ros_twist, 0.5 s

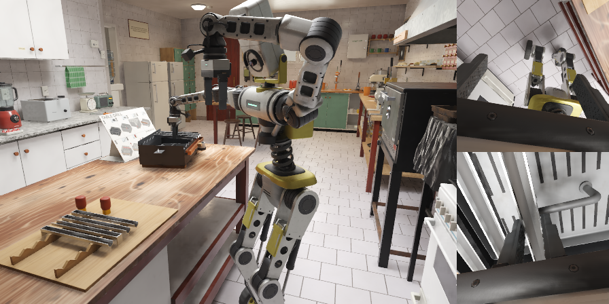R 268 -716 131, 4 -2 -100, 48 87 0, 22. L 341 216 427, 0 0 -100, 0 -100 0, 110. Base. Camera 639 1057 527, -36 -89 -27, -93 37 -1

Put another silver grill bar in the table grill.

right_twist: {linear: {x: 0.001, y: 0.000, z: 0.009}, angular: {x: 0.00, y: 0.00, z: 0.00}}
right_gripper: {position: 0.037}
left_twist: {linear: {x: 0.000, y: 0.000, z: 0.000}, angular: {x: 0.00, y: 0.00, z: 0.00}}
left_gripper: {position: 0.110}
cmd_vel: {linear: {x: 0.000, y: 0.000}, angular: {z: 0.000}}
